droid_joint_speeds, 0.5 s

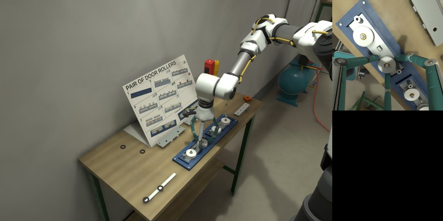R joints 44 80 -79 133 59 -71 164, 353 -353 33, 0 0 -100, -28 -96 0, 48, tips 0 -30 199, 25 15 199, -28 16 200. Torso joints 483. Base. Camera 480 452 801, 3 -80 -60, -100 -3 -1

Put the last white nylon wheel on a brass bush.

[0.03, 0.03, 0.03, 0.04, 0.05, -0.04, -0.01, 0.70, 0.000, -0.003, 0.002, 0.000, 0.000, 0.000, 0.000, 0.000, 0.000, 0.000, 0.000, 0.000, 0.000]
